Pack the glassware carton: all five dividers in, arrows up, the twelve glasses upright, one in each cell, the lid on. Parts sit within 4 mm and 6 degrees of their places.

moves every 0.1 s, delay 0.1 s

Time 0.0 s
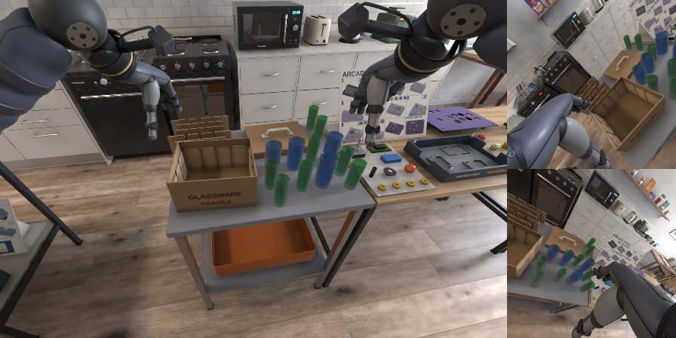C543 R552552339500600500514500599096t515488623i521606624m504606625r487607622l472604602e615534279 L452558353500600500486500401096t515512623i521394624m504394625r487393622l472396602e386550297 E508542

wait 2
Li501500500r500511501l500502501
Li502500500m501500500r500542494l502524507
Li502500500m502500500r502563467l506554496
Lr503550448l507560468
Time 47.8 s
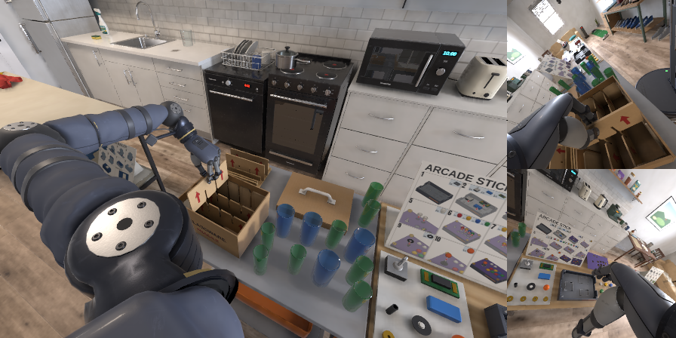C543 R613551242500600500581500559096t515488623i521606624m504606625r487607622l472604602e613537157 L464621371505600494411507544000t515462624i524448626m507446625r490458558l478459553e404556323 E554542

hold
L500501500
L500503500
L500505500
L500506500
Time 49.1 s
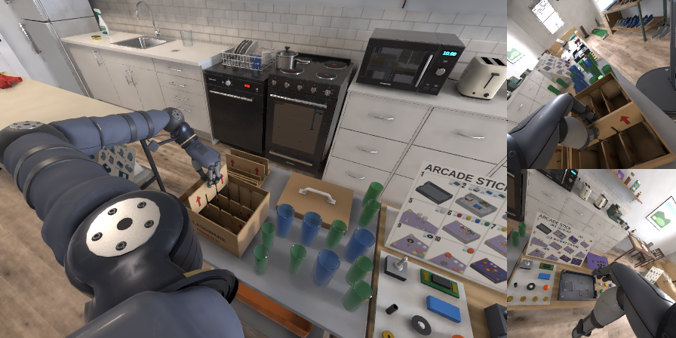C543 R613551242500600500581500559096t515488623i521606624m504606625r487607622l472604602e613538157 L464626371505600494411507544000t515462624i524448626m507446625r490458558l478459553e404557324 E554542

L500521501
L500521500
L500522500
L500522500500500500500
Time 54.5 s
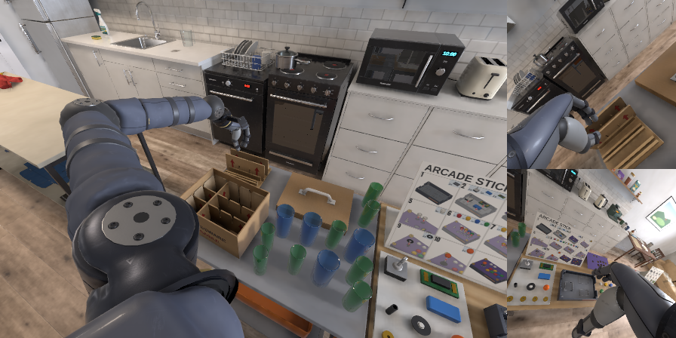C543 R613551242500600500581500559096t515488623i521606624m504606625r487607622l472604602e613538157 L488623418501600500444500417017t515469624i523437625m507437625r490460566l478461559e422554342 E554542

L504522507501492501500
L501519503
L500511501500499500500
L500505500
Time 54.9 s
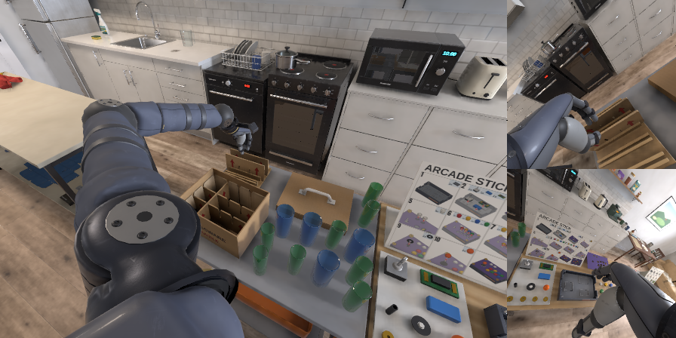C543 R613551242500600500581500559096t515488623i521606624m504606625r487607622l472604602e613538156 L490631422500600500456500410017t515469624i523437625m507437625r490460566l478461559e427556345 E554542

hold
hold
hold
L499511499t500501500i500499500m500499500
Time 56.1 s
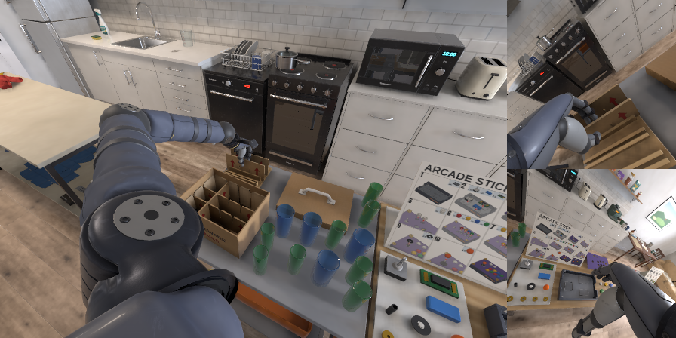C543 R613551242500600500581500559096t515488623i521606624m504606625r487607622l472604602e613538157 L490646422500600500456500410019t515470624i523436625m507437625r490460566l478461559e432560348 E554542

hold
Lt500496500i500502500m500503500
L500500500i500506500m500505500
Lt500496500m500505500
Lt500496500i500505500m500505500
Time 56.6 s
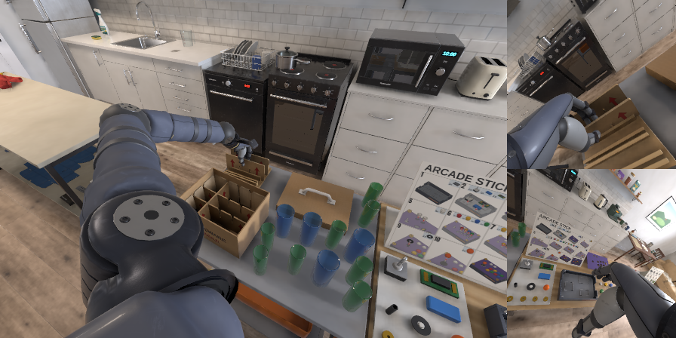C543 R613551242500600500581500559096t515488623i521606624m504606625r487607622l472604602e613538156 L490646422500600500456500410011t515467624i523441626m506440625r490460566l478461559e432560348 E554542

Lt500496500i500506500m500505500
Lt500496500i500506500m500505500
Lt500496500i500506500m500505500
Lt500496500i500502499m500501500
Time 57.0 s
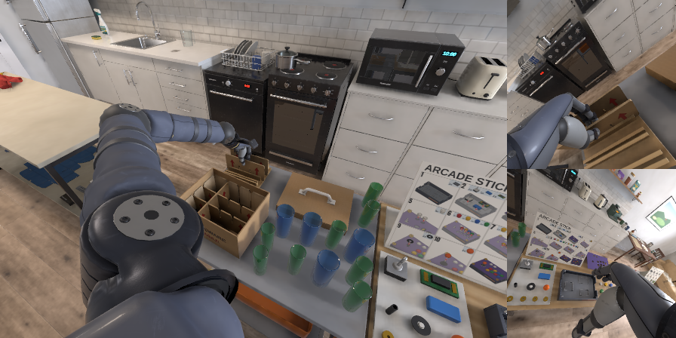C543 R613551242500600500581500559096t515488623i521606624m504606625r487607622l472604602e613538157 L490646422500600500456500410002t515463624i524446626m506445626r490460566l478461559e432560348 E554542

Lt500498499i500503499m500502499
Lt501493498i499505498m500503498r500499498l501500498
L500498499t501493497m500504498r500500497
L500488499i499506498m500504498r500500497l501500497
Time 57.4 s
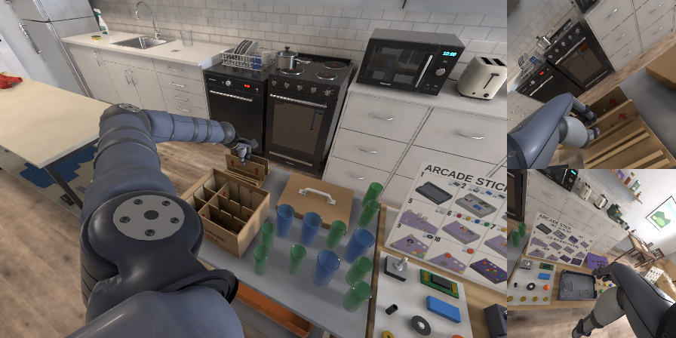C543 R613551242500600500581500559096t515488623i521606624m504606625r487607622l472604602e613538156 L490646422500600500456500410001t515462624i524447626m506446625r490459565l479461558e432560348 E554542

L500474500t501493498r500500497
L499460500r500500497l500500498
L500450499r500500497l500500498
L500445499
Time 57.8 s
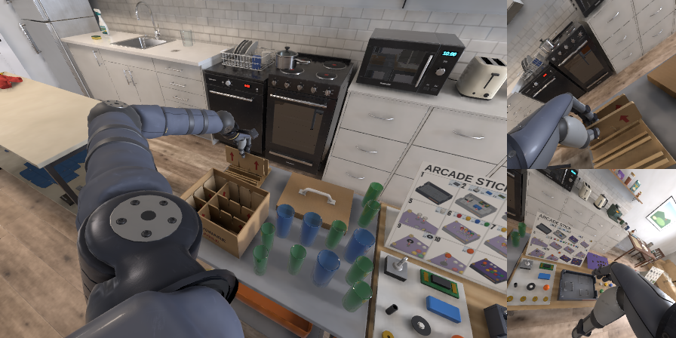C543 R613551242500600500581500559096t515488623i521606624m504606625r487607622l472604602e613538156 L490633422500600500456500410000t515462624i525448626m507447625r490460561l479461555e429557346 E554542

L500446498500502500500r500499498l501499498
L498454490500508500500
Re500500499 L495464482500514500500e482498487
L493477476500517500500r500499499l500499499
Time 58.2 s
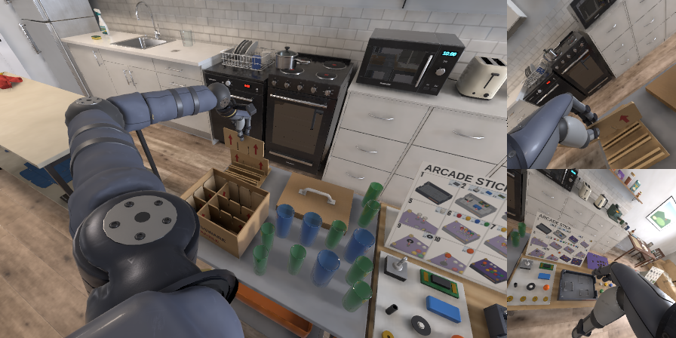C543 R613551242500600500581500559096t515488623i521606624m504606625r487607622l472604602e613538156 L490612419500600500449500414000t515462624i525448626m507446625r490459559l479460553e422554342 E554542

L493489474499518500500
L492498474499519500500
L493500474499519500500
L493500474500519500500
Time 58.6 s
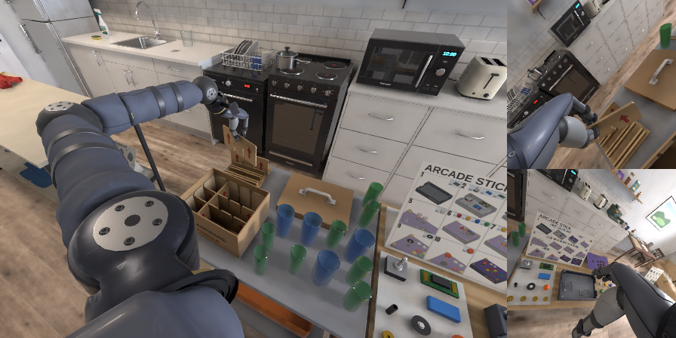C543 R613551242500600500581500559096t515488623i521606624m504606625r487607622l472604602e613538156 L486607407500600500425500434000t515462624i525448626m507446625r490458558l479459553e413553334 E554542

L493500473500519500500
L493500473499518500500
L493500474499518500500
L493500474499519500500
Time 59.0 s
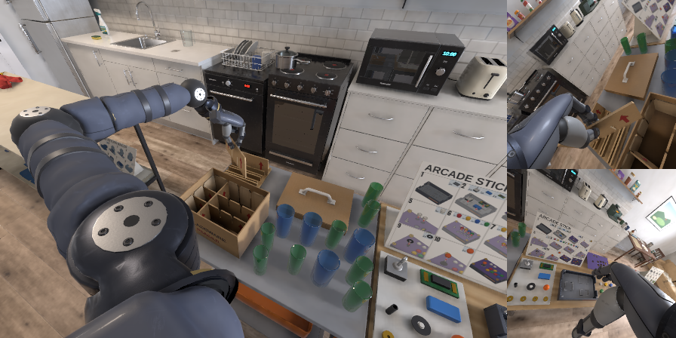C543 R613551242500600500581500559096t515488623i521606624m504606625r487607622l472604602e613538157 L484607396500600500412500453000t515462624i525448626m507446625r490458558l479459552e409553330 E554542

L492500474499519500500
L492500474500519500500
L493500474500519500500
L493500474499519500500e493506492
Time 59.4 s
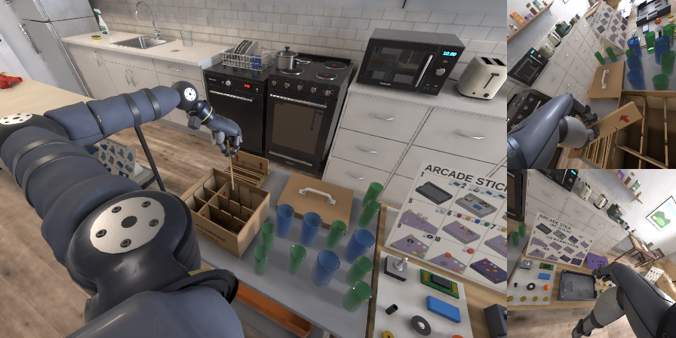C543 R613551242500600500581500559096t515488623i521606624m504606625r487607622l472604602e613538156 L480607385500600501402500480000t515462624i525448626m507446625r490458558l479459552e405553324 E554542

L493500473499519500500
L493500474499518500500t502492498r499499499
L493500474499518500500
L493500475500518500500
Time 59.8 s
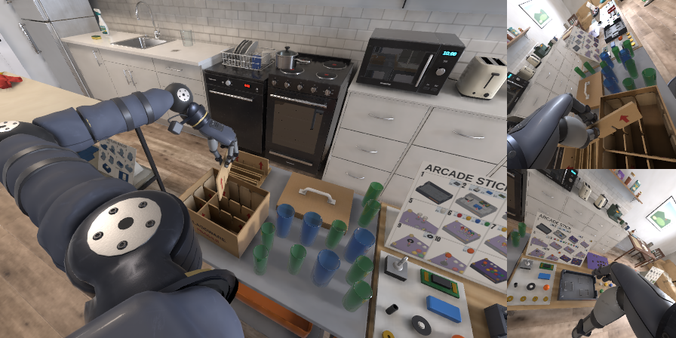C543 R613551242500600500581500559096t515488623i521606624m504606625r487607622l472604602e613537156 L477607373500600500400500508000t515462625i525448626m507446625r490458558l479459552e402555320 E554542

L494502477500517500500
L495509483499512500500
L497514490499507500500
L499512496
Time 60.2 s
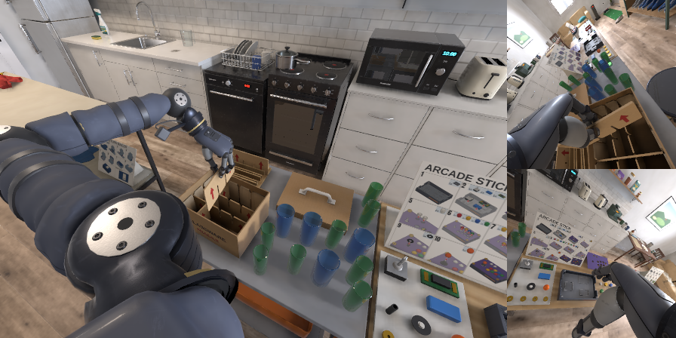C543 R613551242500600500581500559096t515488623i521606624m504606625r487607622l472604602e613537157 L475609365500600500404500529000t515462625i525448626m507446625r490458557l479459552e400555318 E554542

L500507499
L500503500
hold
hold
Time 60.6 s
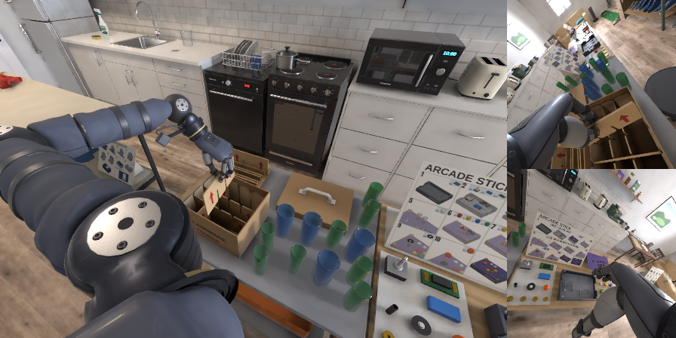C543 R613551242500600500581500559096t515488623i521606624m504606625r487607622l472604602e613537157 L475612364500600500405500531000t515462625i525448626m507446625r490458557l479459552e400555318 E554542

L501504500500497500500
L501508500499495500500
L500510499
L500510499500501500500
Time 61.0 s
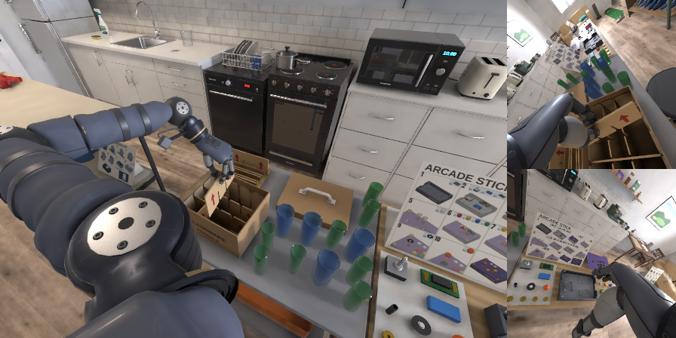C543 R613551242500600500581500559096t515488623i521606624m504606625r487607622l472604602e613537157 L475614364500600499404500526000t515462625i525448626m507446625r490458557l479459552e400555317 E554542

L500510500501507499500
L500509500500511499500
L500508500500511500500
L501507500500511501500
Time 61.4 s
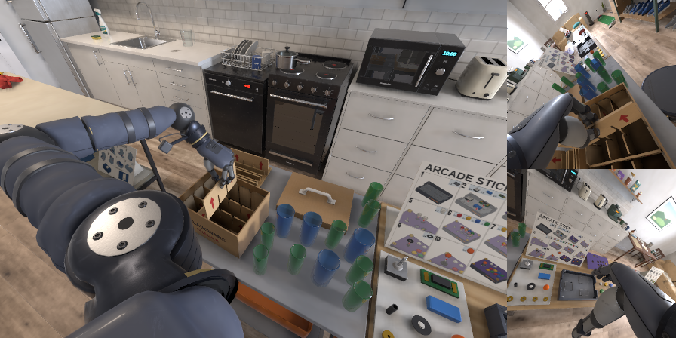C543 R613551242500600500581500559096t515488623i521606624m504606625r487607622l472604602e613537156 L475619364501600499408501539000t515462625i525448626m507446625r490458557l479459552e402556321 E554542

L500505500500508500500
L500503500500505500500
L500502500
hold
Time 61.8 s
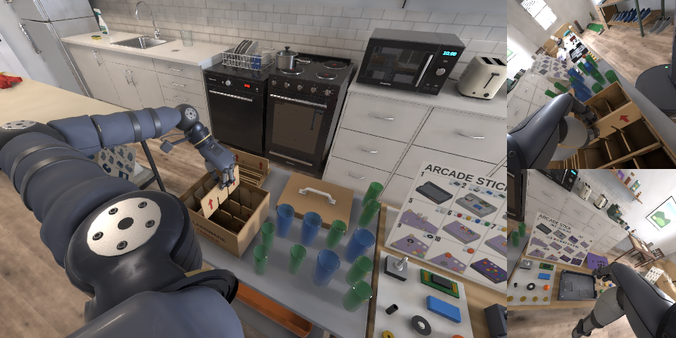C543 R613551242500600500581500559096t515488623i521606624m504606625r487607622l472604602e613537156 L475621364500600499412501547000t515462625i525448626m507446625r490458557l479459552e404556323 E554542

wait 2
L500501500
L500503500
L500505500
L500506500500501500500
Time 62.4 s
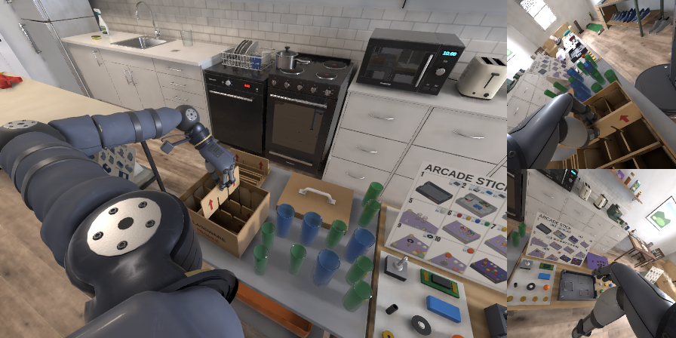C543 R613551242500600500581500559096t515488623i521606624m504606625r487607622l472604602e613537157 L475621364500600499411500546000t515462625i525448626m507446625r490458557l479459552e404556323 E554542

hold
hold
hold
L500503500
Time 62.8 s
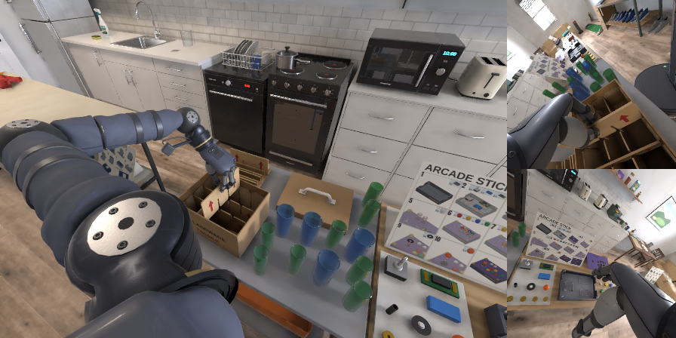C543 R613551242500600500581500559096t515488623i521606624m504606625r487607622l472604602e613537156 L475623364500600499412500547000t515462625i525448626m507446625r490458557l479459552e404556324 E554542

L500508500
L500513500499500500500e502504502
L500517500
L500520500
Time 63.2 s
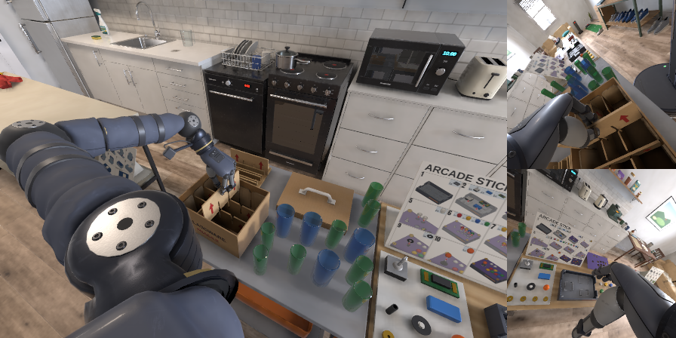C543 R613551242500600500581500559096t515488623i521606624m504606625r487607622l472604602e613537157 L475627364500600498412501547000t515462625i525448626m507446625r490458557l479459552e405556324 E554542

L500521499
L500522500
L500522500
L499522500
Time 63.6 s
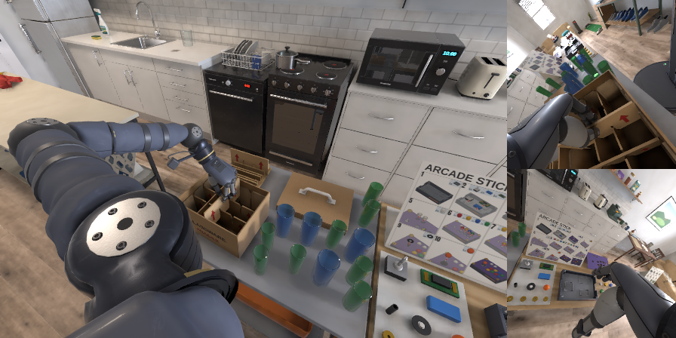C543 R613551242500600500581500559096t515488623i521606624m504606625r487607622l472604602e613537157 L475637364500600498412501547000t515462625i525448626m507446625r490458557l479459552e407557327 E554542

L500521500
L500518500t502491497m499503499
L500514500
L500510500
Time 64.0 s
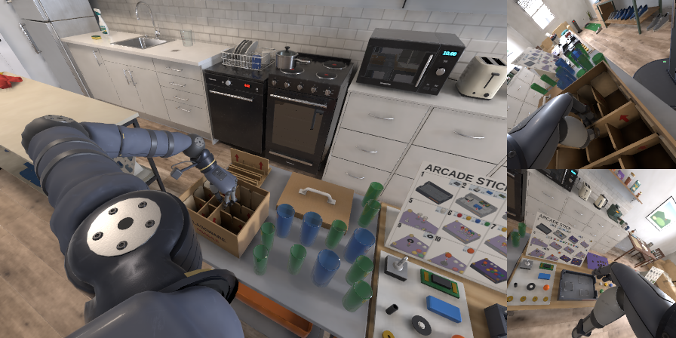C543 R613551242500600500581500559096t515488623i521606624m504606625r487607622l472604602e613537156 L475645364500600498412501547000t515462624i525448626m506446626r490458557l479459552e410557330 E554542

L500507499
hold
hold
hold
hold
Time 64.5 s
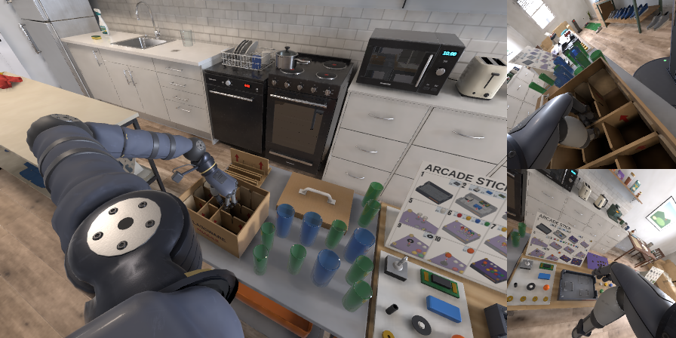C543 R613551242500600500581500559096t515488623i521606624m504606625r487607622l472604602e613537157 L475647364500600499412501547001t515462625i525447626m506446626r490458557l479459552e411557332 E554542

hold
Lt501496499i499503499m500502499
Lt500499500i500501500m500501500
Lt500501500i500498500m500498500
Lt500503500i500497500m500497500
Lt500504500i500495500m500496500
Lt500508500i500490500m500492500r500500502l500500502
Lt500505500r500500503l500500503
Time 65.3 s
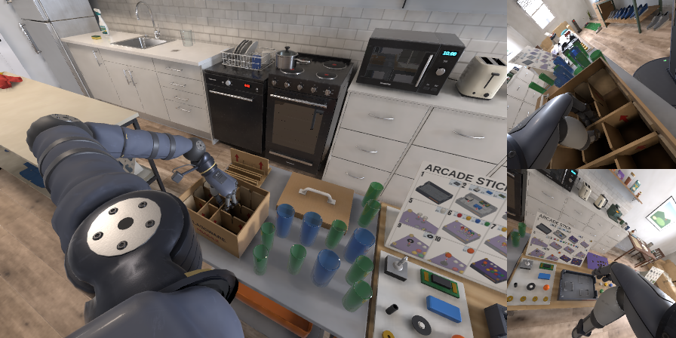C543 R613551242500600500581500559096t515488623i521606624m504606625r487607622l472604602e613537157 L475648364500600498412501547008t515466625i525443626m506442626r490458558l479459552e411557331 E554542

Li499495500r500500504l500501503
Lr500502505l500500503
Ll500500502
L500494500r500501503l500500502
